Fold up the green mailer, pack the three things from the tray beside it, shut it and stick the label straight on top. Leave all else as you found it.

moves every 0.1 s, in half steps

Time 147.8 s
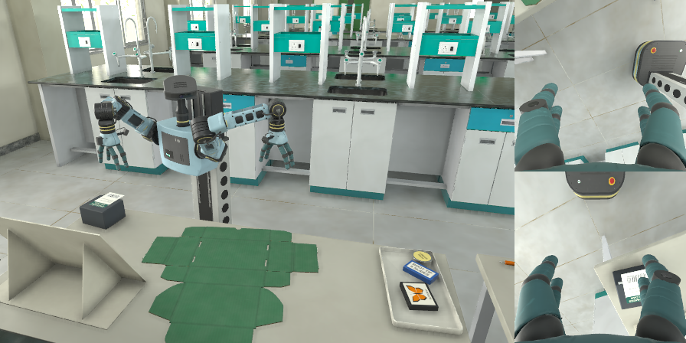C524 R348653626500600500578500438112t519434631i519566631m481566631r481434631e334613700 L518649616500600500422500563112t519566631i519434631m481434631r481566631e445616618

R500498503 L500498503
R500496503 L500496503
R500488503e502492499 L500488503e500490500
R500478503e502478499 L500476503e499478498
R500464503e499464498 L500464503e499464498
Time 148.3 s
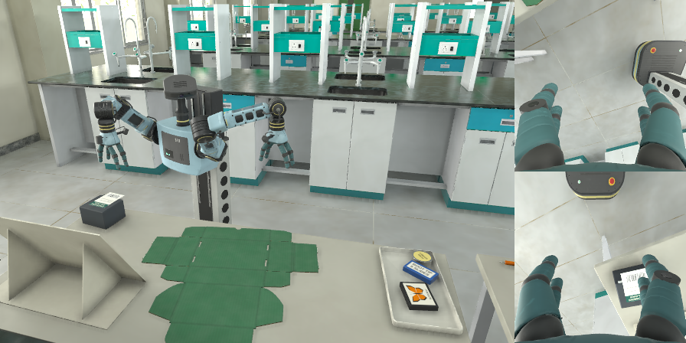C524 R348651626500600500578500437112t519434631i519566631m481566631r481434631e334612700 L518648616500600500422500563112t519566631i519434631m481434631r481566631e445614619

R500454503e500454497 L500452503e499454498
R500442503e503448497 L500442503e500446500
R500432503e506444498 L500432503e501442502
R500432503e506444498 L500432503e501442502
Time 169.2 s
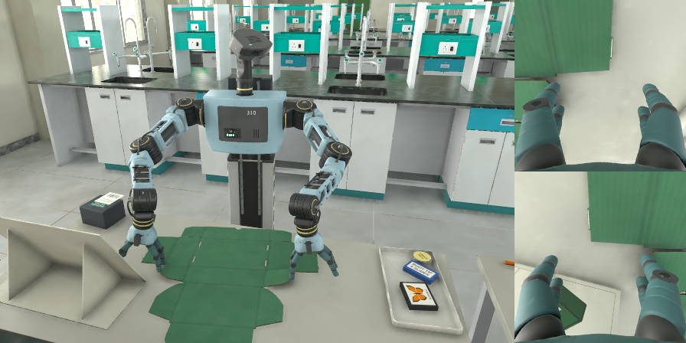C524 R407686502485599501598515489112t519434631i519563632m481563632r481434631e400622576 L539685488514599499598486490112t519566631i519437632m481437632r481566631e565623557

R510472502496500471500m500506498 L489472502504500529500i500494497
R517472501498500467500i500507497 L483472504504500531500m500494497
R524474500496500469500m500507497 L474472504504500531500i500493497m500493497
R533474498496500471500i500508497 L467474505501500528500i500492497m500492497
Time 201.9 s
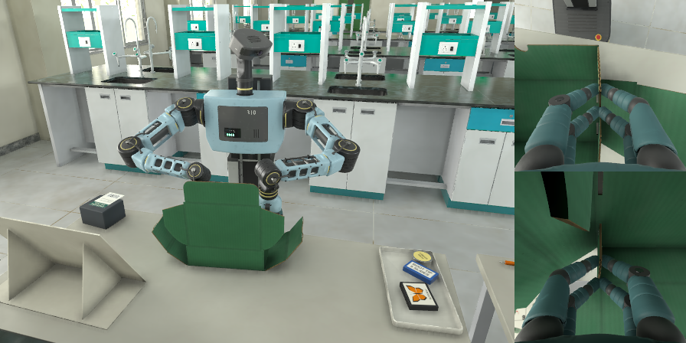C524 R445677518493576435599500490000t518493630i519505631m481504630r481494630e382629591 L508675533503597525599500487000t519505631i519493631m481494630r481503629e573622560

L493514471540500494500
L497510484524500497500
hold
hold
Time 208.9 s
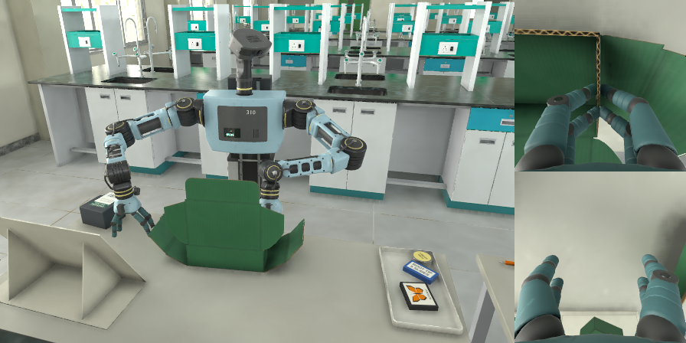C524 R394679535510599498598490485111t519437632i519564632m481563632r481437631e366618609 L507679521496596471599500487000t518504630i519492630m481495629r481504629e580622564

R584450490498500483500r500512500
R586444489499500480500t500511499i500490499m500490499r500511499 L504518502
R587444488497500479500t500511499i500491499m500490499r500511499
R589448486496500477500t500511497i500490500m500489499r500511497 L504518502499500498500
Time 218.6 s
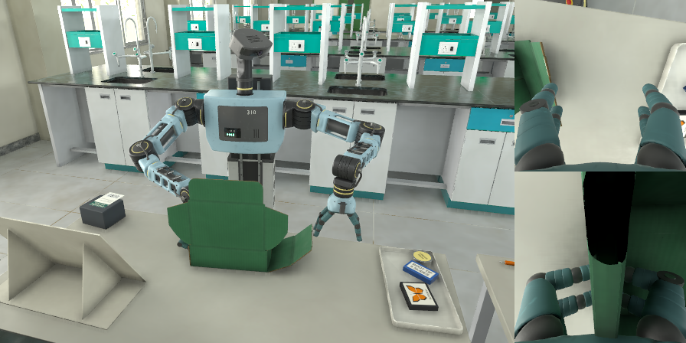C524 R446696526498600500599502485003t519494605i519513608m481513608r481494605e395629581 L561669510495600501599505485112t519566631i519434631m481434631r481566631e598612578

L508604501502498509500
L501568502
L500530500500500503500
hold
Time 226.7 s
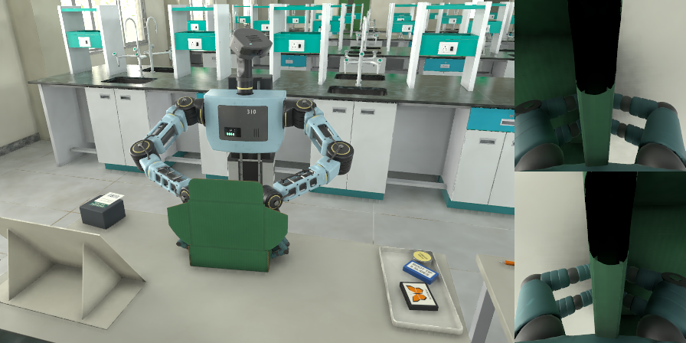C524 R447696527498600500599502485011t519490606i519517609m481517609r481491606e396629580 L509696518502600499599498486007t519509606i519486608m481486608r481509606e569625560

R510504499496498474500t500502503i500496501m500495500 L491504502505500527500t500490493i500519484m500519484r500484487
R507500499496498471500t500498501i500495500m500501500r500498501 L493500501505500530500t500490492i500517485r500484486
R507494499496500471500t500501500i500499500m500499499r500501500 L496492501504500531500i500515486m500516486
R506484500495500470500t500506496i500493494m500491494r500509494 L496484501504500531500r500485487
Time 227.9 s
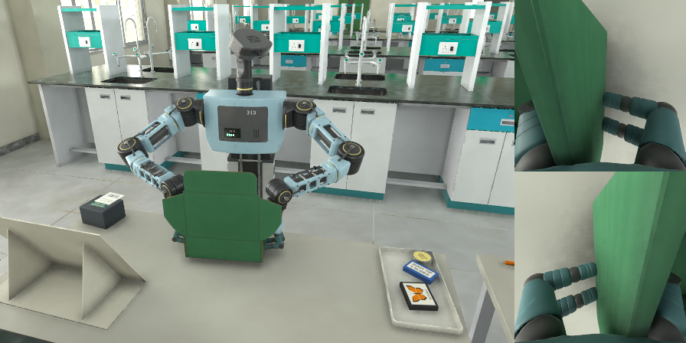C524 R444691532522597497597477487004t519491608i519511608m481511608r481491608e382629592 L503691524478597503597522487003t519508605i519489608m481489608r481508606e578626565

hold
B502507500
Li500516484m500517483 B505519500
B509533499
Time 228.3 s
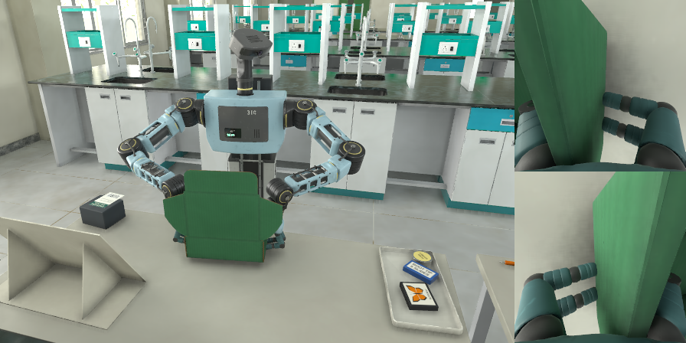C524 R445691531523597497596477487004t519491608i519511608m481511608r481491608e385629591 L505691524479598503597522487003t519508605i519489608m481489608r481508606e581626564

B512544499
B515553499
R508498501 B516558499
B517560499
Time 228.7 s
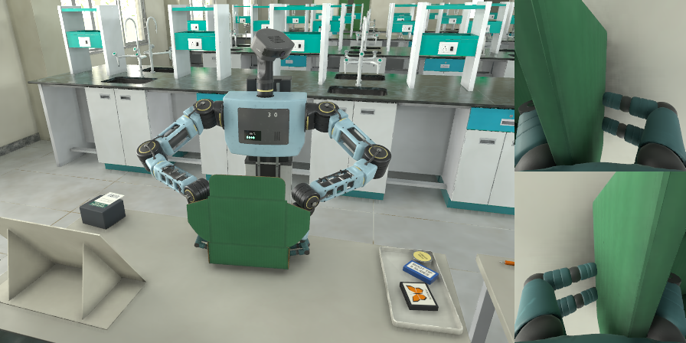C524 R467691522522597497597477487004t519491608i519511608m481511608r481491608e405629582 L526691514478597503597522487003t519508605i519489608m481489608r481508606e601626555

Lt500491495i500516483m500517482r500485489 B517559499
B515555499
B513547499
B510537499
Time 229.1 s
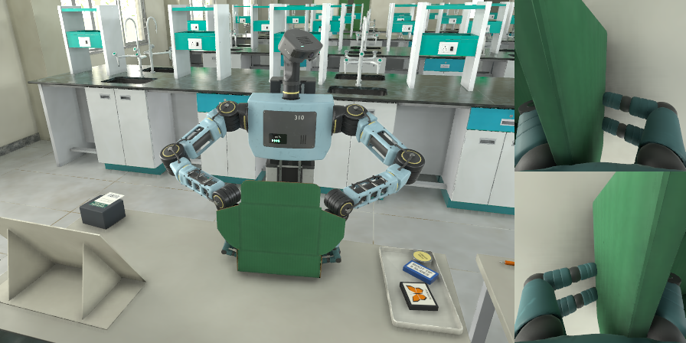C524 R489691513522597497597478486004t519491608i519511608m481511608r481491608e427629573 L549692505478597503597523487003t519508606i519489608m481489608r481508606e623626545

B507524499
B503511499
hold
hold
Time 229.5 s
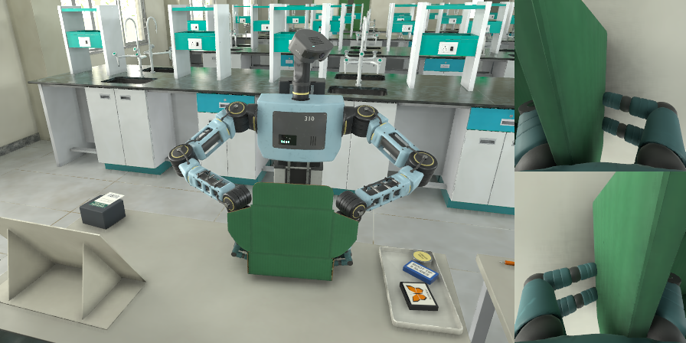C524 R495691510522597497596477486004t519491608i519511608m481511608r481491608e433629571 L554691502478597503597522487003t519508606i519489608m481489608r481508606e629626542

hold
hold
hold
hold
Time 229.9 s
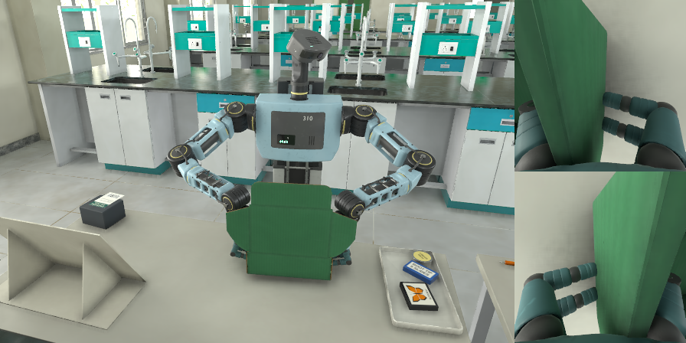C524 R494691511522597497596477486004t519491608i519511608m481511608r481491608e433629571 L554691502478597503597522487003t519508606i519489608m481489608r481508606e629626542

Lt500492496i500516482m500517481r500485490
hold
hold
Ri500485486m500484486r500519482
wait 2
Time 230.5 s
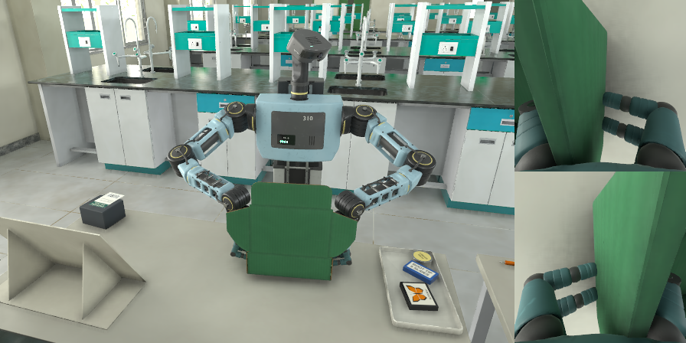C524 R494691511522597497596477486004t519491608i519511608m481511608r481491608e433629571 L554691502478597503597522487003t519508606i519489608m481489608r481508606e629626542

R506506500 L491506502501500513500
R506512500 L486514502500502516500
R506518500 L486518502
R507518502 L489518502
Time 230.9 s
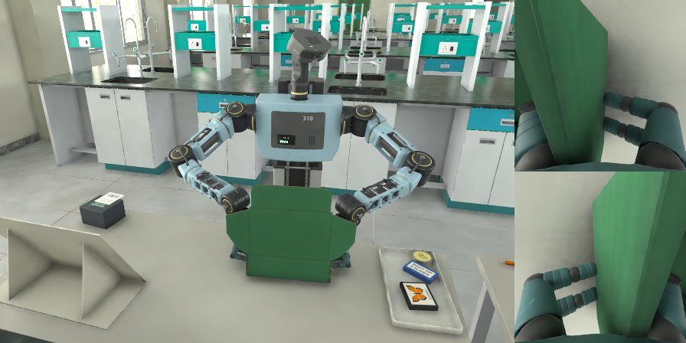C524 R494694510522597497596478486004t519491608i519511608m481511608r481491608e433630571 L553694502476597503596525486004t519509606i519489608m481489608r481509606e629627542

R508516503 L490514504
R510512502 L491510505
hold
L491502502
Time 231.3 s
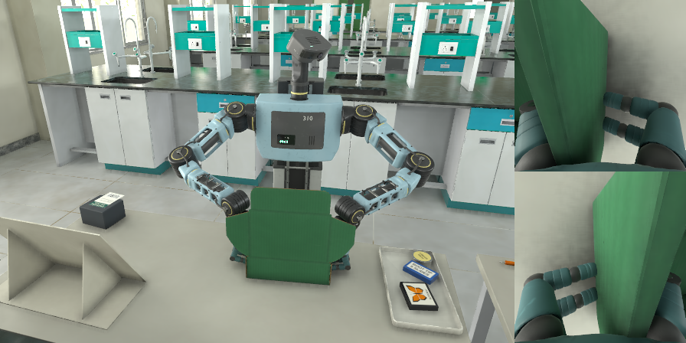C524 R494696511522597496596477486004t519491608i519511608m481511608r481491608e433631571 L553696502476597503596524486004t519509606i519489608m481489608r481509606e629628543

L491500502
L491500502502500511500
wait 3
R511498501500498494500t500507495i500492494m500491494r500511492 L494500502501500510500t500495498i500509491m500510491r500492496
R511498501500498497500t500499500i500499500m500499500r500499500 L494500502501500507500t500500501i500499500m500501500r500501500
R511498501t500498500i500502500m500502500r500498500 L494498502500500506500t500502500i500498500m500498500r500502500
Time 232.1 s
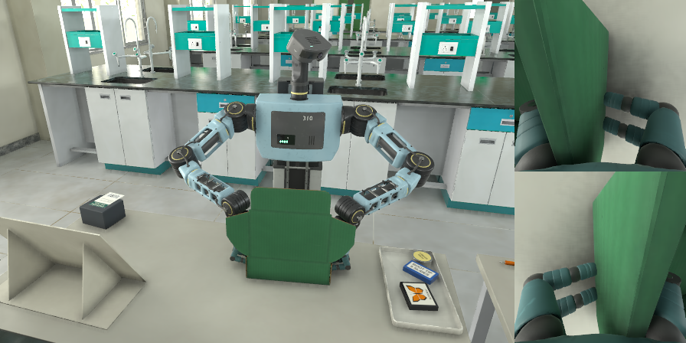C524 R494696511522597497597478486005t519490608i519511608m481511608r481490608e434631571 L553695502476597503596525486005t519510606i519489608m481489608r481510606e629628543

R510496502500500500500t500496500i500504500m500505500r500496500 L494498502500502503500t500504500i500496500m500496500r500504500
R507490502t500490500i500511500m500512500r500490500 L497492503t500510501i500489500m500488500r500510501
R507482502500500497500t500482503i500517504m500516504r500483503 L497482503t500517505i500482503m500481503r500517505
R504454502499500480500t500482502i500513503m500513503r500482502 L498456501500500500500t500519506i500486504m500486503r500519506
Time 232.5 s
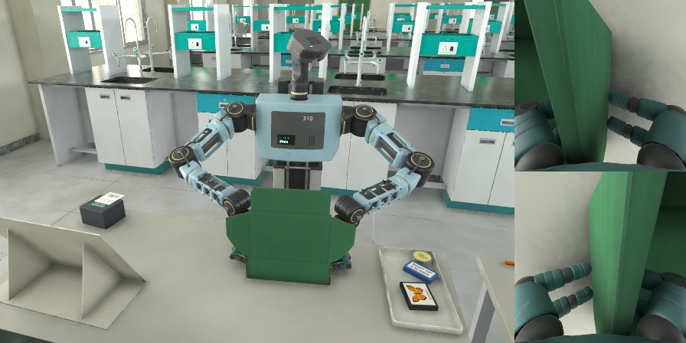C524 R495694510522597497596477487024t519480609i519519609m481520609r481480609e434631570 L552694502475597503596525486023t519520608i519480609m481480609r481519607e629628542

R501424502495500464500t500491503r500490503 L501426502499500496500t500509504i500492503m500492502r500511504
R501394502495500467500t500499501i500503501m500503501r500497501 L501394502498500483500t500502501m500498501r500503502
R498376501r500499501 L507380499498500473500
R490378501502504490500 L537398484497498476500
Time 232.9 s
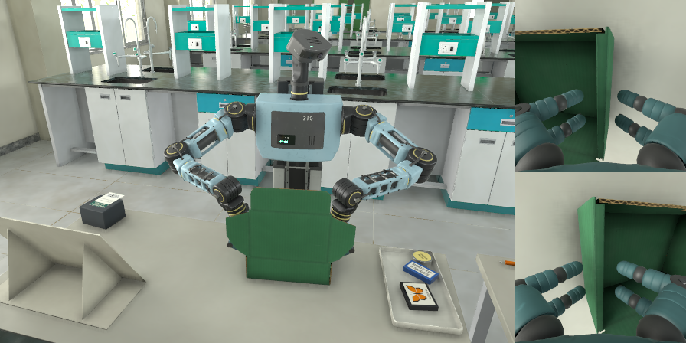C524 R496679510538593494592462487039t519472612i519527611m481527611r481472612e429627574 L552679502482598502597518485038t519527612i519473611m481473611r481527612e629622540

R480394501510508494500 L572430467498496483500
R464420502522514492500 L601460452e539466514
R452440502529518491500 L613476447500496494500
R439456503535522488500e490478504 L616488444500496494500
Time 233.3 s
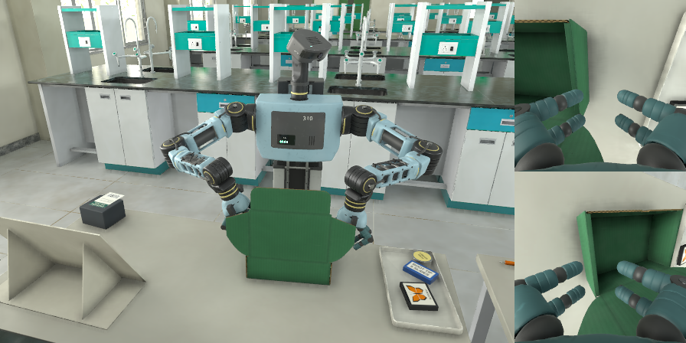C524 R491664511542591500589460477039t519472612i519527612m481527612r481472612e426622575 L567670495489599501599511487038t519527611i519473611m481473611r481527612e633616541

R436460503536524487500 L616496444499496493500
R433462502536524487500 L616500441499496493500
R433462502535524488500 L615502440499496493500
R435464504535524488500 L613502438498494494500
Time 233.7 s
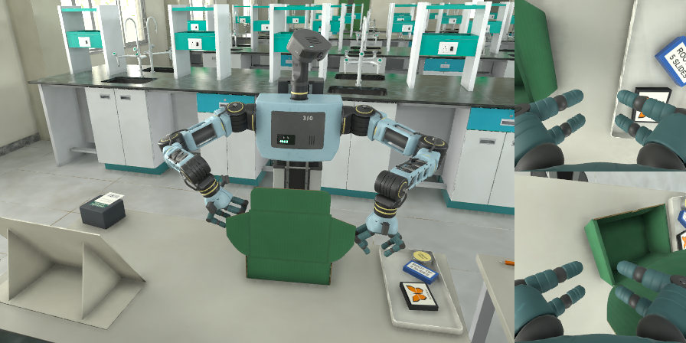C524 R480657511550586512581460457039t519472612i519527612m481527612r481472612e425619575 L586670485492600501599508489038t519527611i519473611m481473611r481527612e638614544

R435464504536524487500 L613504438498494494500
R436464506536524487500 L613504438498494494500
R439464506535522488500 L606504442499496493500
R456476504523516493500 L575502458
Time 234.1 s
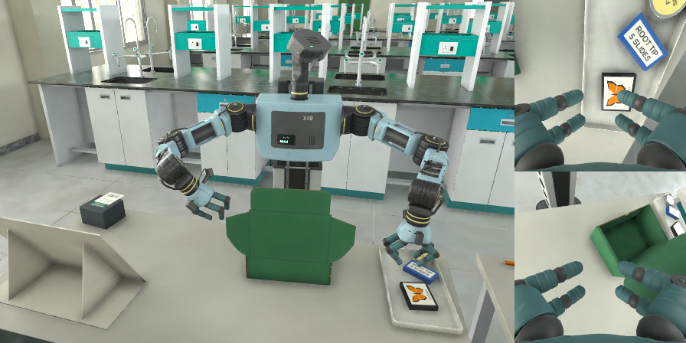C524 R469651512559578522570465438039t519472612i519527612m481527612r481472612e424617575 L605671474495600501600505492038t519527611i519473611m481473611r481527612e638613544

hold
L512500495
R500498503
R500498503500500500500
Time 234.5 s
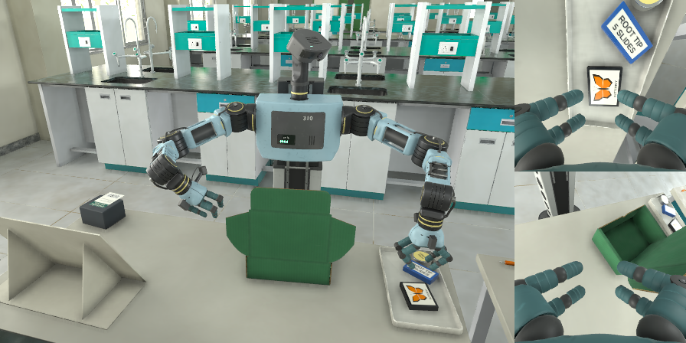C524 R466649512561576524567467433039t519472612i519527612m481527612r481472612e424617575 L610671471496600500600504493038t519527611i519473611m481473611r481527612e637613543

R501498502
hold
hold
R498500504
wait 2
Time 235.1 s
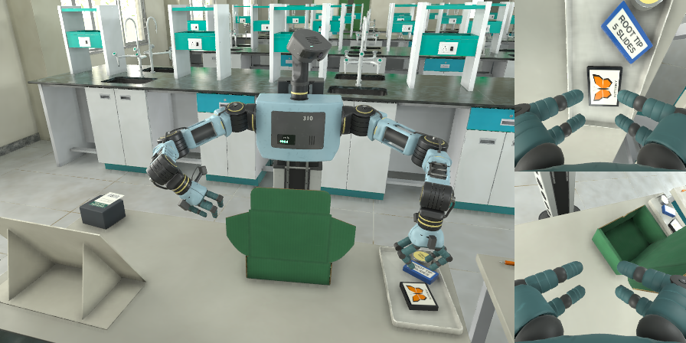C524 R466649512561576524567467433039t519472612i519527612m481527612r481472612e424617575 L610671471497600500600503493038t519527611i519473611m481473611r481527612e637613543

L500498503
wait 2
Lt500502503i500498503m500498503r500502503
Lt500510511i500490511m500490511r500510511
Lt500523518i500476518m500476518r500524518
Lt500532517i500467517m500467517r500533517
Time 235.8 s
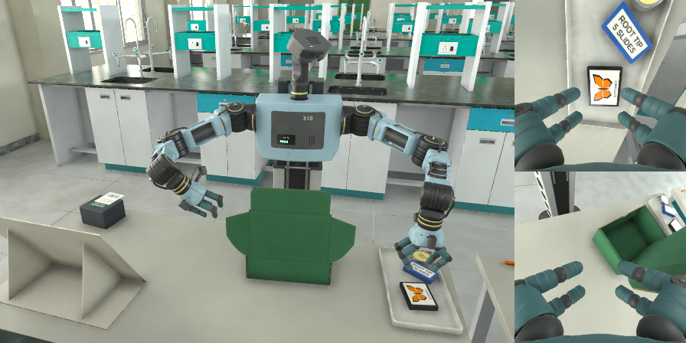C524 R466649512561576524567467433039t519472612i519527612m481527612r481472612e424617575 L610671471497600500600503493057t519537622i519464621m481464621r481536621e637613543

Lt500526510i500471511m500471511r500529511
hold
Lt500508500i500491500m500491500r500509500
hold
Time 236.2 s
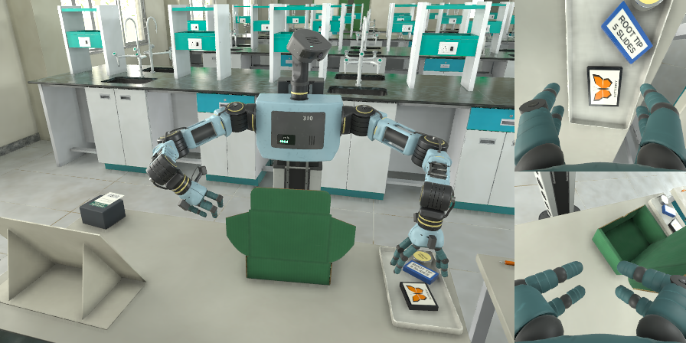C524 R466649512561576524567467433039t519472612i519527612m481527612r481472612e424617575 L610671471497600500600503493112t519563632i519436632m481436632r481565632e637613543

hold
Rt500498502i500502502m500502502r500499502
Rt500490511i500510511m500510511r500490511
Rt500477518i500524518m500524518r500476518
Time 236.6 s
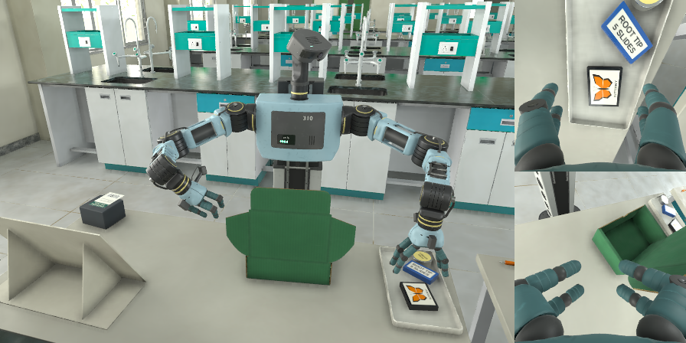C524 R466649512561576524567467433049t519467618i519532617m481532617r481468618e424617575 L610671471497600500600503493112t519567631i519434631m481434631r481566631e637613543

Rt500469516i500533517m500533517r500467516
Rt500474510i500529511m500529511r500471510
hold
Rt500492500i500509500m500509500r500491500
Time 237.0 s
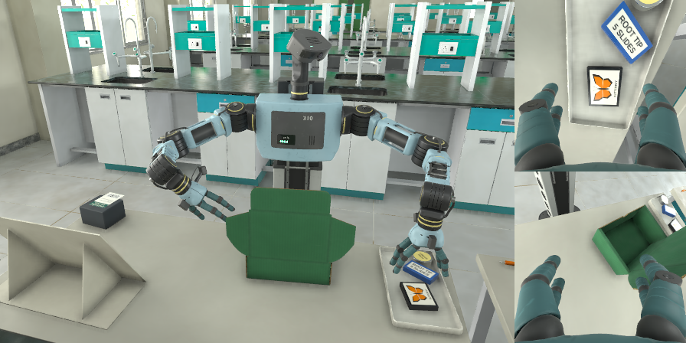C524 R466649512561576524567467433111t519437632i519564632m481564631r481436631e424617575 L610671471497600500600503493112t519567631i519434631m481434631r481566631e637613543

hold
hold
Rt500511500i500488500m500488500r500513500 L500506500t500488500i500512500m500512500r500488500
Rt500512500 L502514496
Rt500511500i500488500m500488500r500512500 L502522493i500512500m500511500
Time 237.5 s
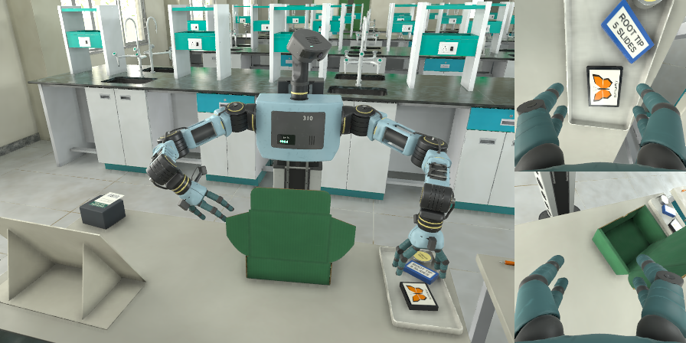C524 R466649512561576524567467433095t519445632i519556632m481556632r481445631e424617575 L610672470497600500600503493096t519556632i519444632m481444632r481556632e637613543

Rt500510500i500490500m500489500r500511500 L503524492t500499500i500503501m500503501r500498501
Rt500511500i500489500m500489500r500512500 L505524493499500498500t500488501i500520501m500520501r500481501
Rt500511500i500489500m500489500r500512500 L505522493t500498500i500505500m500505500r500496500
R501498504t500510500i500489500m500489500r500511500 L502522493t500486501i500523500m500523500r500477500
